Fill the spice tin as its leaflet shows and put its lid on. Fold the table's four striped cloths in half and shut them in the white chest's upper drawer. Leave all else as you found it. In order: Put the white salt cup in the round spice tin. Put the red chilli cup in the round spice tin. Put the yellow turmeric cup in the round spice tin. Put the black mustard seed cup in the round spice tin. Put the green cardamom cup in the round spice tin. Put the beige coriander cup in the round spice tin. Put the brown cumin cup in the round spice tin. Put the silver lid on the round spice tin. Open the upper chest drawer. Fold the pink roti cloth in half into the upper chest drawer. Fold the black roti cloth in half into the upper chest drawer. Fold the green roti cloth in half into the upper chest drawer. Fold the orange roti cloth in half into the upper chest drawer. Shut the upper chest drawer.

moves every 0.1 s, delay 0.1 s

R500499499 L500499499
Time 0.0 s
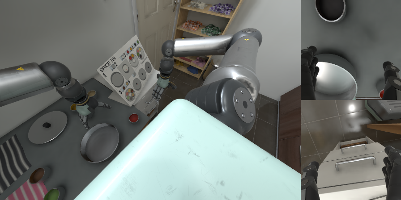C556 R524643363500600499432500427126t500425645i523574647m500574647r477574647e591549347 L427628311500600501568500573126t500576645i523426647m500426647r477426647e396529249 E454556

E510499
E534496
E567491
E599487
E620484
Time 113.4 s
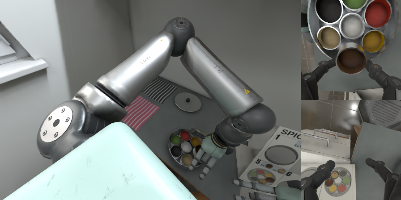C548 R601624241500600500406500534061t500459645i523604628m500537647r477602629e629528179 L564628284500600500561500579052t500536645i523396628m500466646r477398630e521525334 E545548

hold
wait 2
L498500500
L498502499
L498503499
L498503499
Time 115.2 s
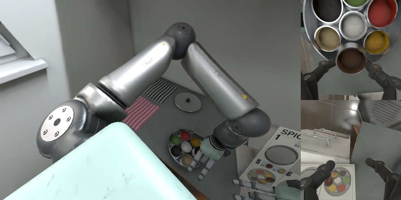C548 R601624241500600500406500534061t500459645i523604628m500537647r477602629e629528179 L564632283500600500561500579052t500536645i523396628m500466646r477398630e522527334 E545548

hold
hold
L497499501
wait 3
L499500499
L500500499
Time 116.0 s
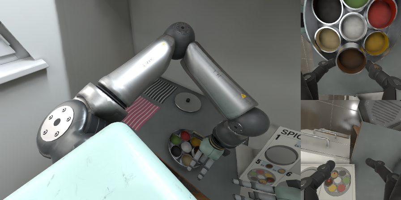C548 R601624241500600500406500534061t500459645i523604628m500537647r477602629e629528179 L564632283500600500561500579052t500536645i523396628m500466646r477398630e522527334 E545548

L500500499
hold
hold
L499500500
hold
L499501500
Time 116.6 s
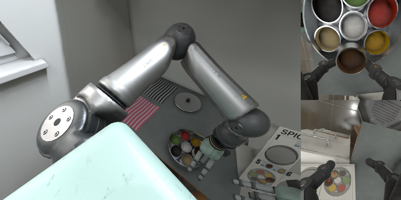C548 R601624241500600500406500534061t500459645i523604628m500537647r477602629e629528179 L564632283500600500561500579052t500536645i523396628m500466646r477398630e522528334 E545548

L499502500
L498503500
L498503500
L499504500
L499505500
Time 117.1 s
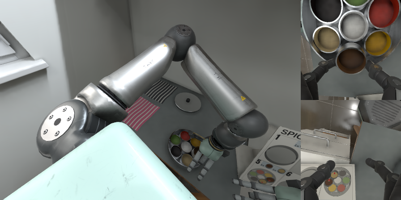C548 R601624241500600500406500534061t500459645i523604628m500537647r477602629e629528179 L564634283500600500561500579052t500536645i523396628m500466646r477398630e523529334 E545548

L499506500
L499506499
L499506499
L498506500
L499505500
